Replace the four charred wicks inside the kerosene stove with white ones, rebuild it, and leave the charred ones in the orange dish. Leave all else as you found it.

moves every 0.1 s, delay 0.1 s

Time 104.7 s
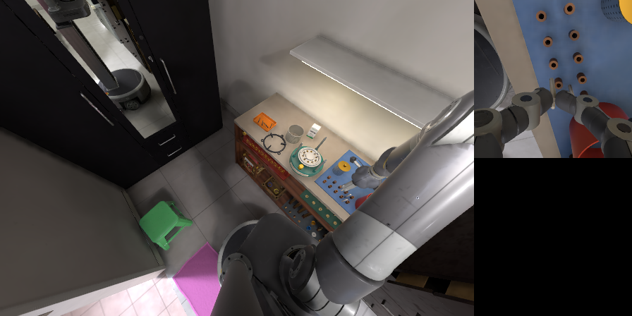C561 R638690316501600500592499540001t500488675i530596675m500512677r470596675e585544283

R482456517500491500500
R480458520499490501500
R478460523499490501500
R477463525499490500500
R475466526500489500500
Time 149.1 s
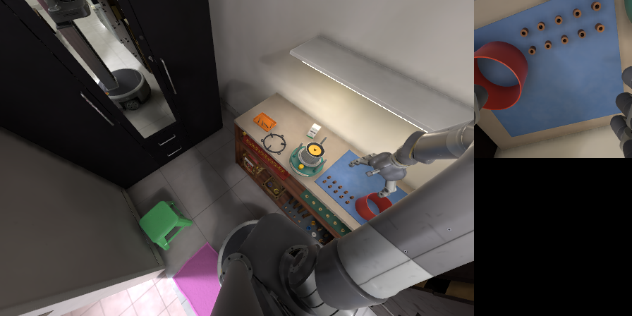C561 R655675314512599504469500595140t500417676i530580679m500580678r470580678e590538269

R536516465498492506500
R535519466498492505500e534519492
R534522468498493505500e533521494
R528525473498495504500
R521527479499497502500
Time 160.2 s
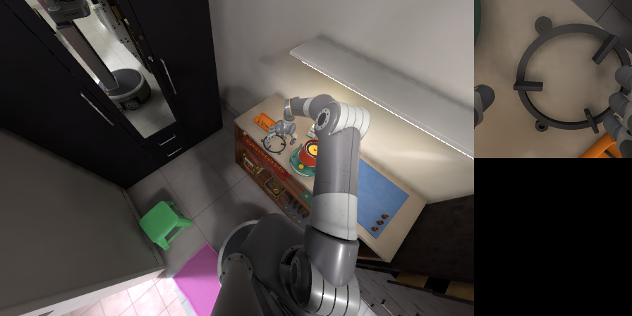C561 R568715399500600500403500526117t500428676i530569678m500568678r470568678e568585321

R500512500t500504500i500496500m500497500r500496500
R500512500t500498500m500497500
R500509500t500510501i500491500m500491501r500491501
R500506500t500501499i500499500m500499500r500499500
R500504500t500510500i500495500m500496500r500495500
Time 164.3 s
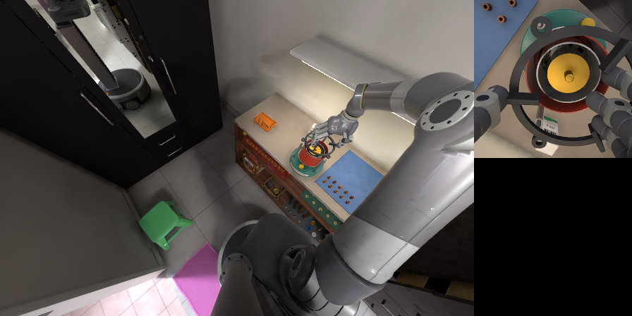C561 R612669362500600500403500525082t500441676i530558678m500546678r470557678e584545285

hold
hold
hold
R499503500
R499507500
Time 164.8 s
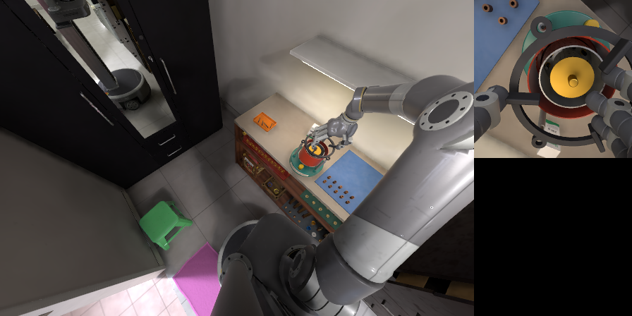C561 R612671362500600500403500525082t500441676i530558678m500546678r470557678e584545286

R500509500
R500508500
R499507500
R499505500
R500502500
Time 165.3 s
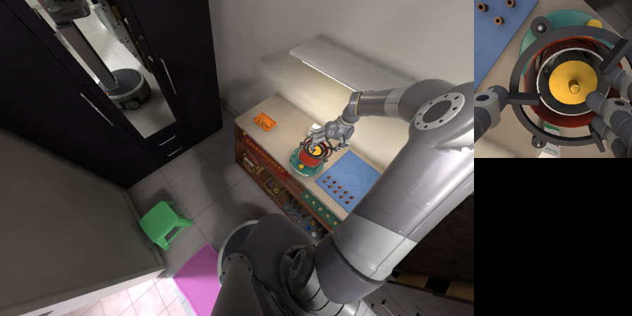C561 R612676362500600500403500525082t500441676i530558678m500546678r470557678e585547288

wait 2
R500500500t500507500i500494500r500494500
Rt500499500i500500501r500500501
R500499499t500498500i500502500m500502500r500502500
Rt500498500i500503500m500503500r500503500
R500498500t500497500i500503500m500505500r500503500
R500497500t500493500i500507500m500512500r500507500
R500493500t500495500i500505500m500516500r500504500
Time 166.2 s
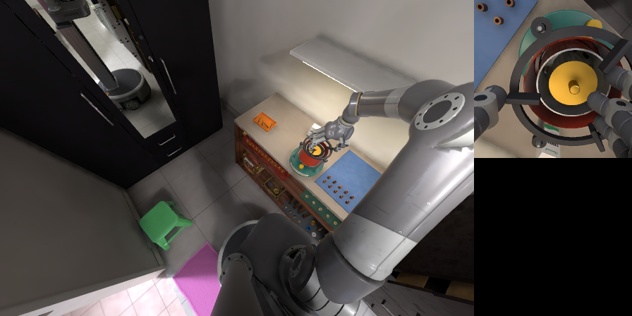C561 R612675362500600500403500525089t500437676i530562679m500550678r470561679e585547287

R500488500t500497500i500501500m500512500
R499475499
R497464496
R493460488
R487461480
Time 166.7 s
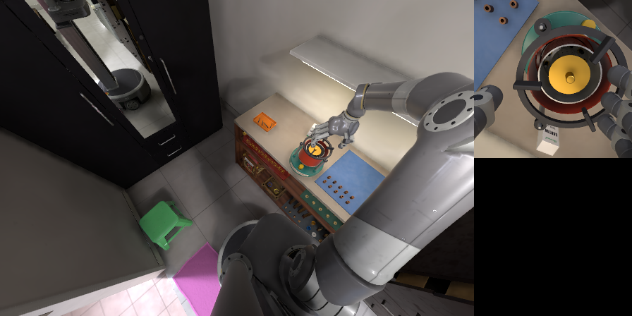C561 R611662361500600500403500525107t500434676i530564679m500563678r470564679e581540280

R483468474
R483477473
R487487479
R492494486
R496498493
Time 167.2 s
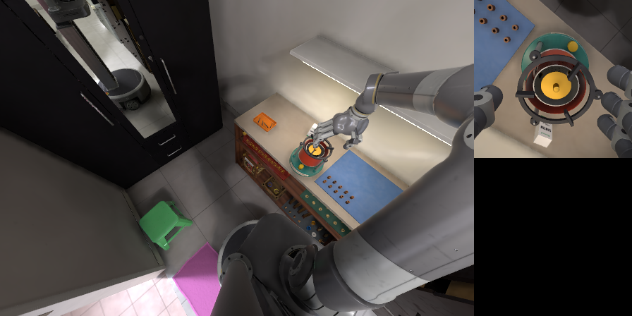C561 R604649349500600501403500525107t500434676i530564679m500563678r470564679e573530267

hold
hold
hold
hold
hold
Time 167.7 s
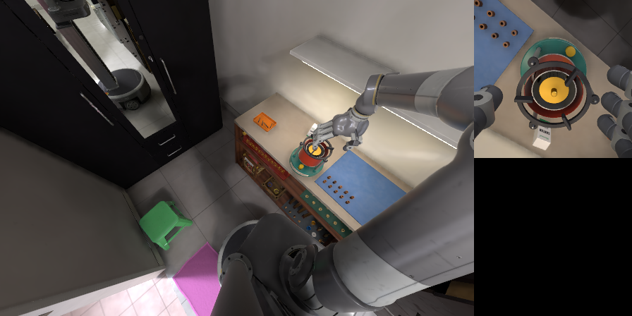C561 R603649347500600500403500525107t500434676i530564679m500563678r470564679e573530267

hold
hold
hold
hold
hold
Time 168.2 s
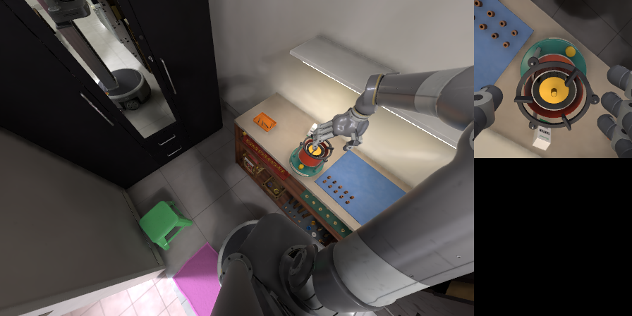C561 R603649347500600500403500525107t500434676i530564679m500563678r470564679e573530267

hold
hold
hold
hold
hold
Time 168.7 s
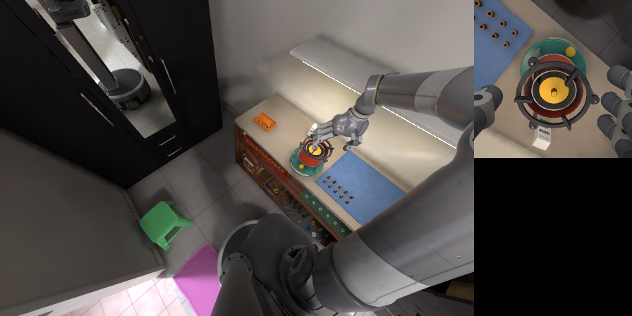C561 R603649347500600500403500525107t500434676i530564679m500563678r470564679e573530267

done
